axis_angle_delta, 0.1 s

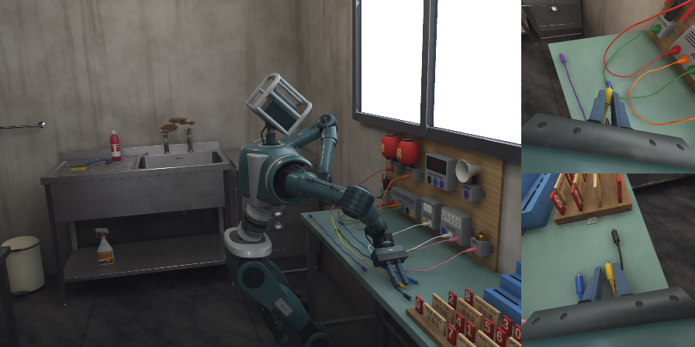R 337 -478 16, 6 -77 -64, -100 -8 1, 20. L 326 120 116, 44 59 -67, 82 -57 3, 12. Base. Camera -369 -1802 717, 19 96 -22, 98 -20 -4

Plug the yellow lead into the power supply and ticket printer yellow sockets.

right position: 0.0 0.7 -0.1; rotation: 0.19 0.48 -0.86 0.1
left position: 0.0 0.0 0.0; gripper: 0.0
base: 0.0 0.0 0.0
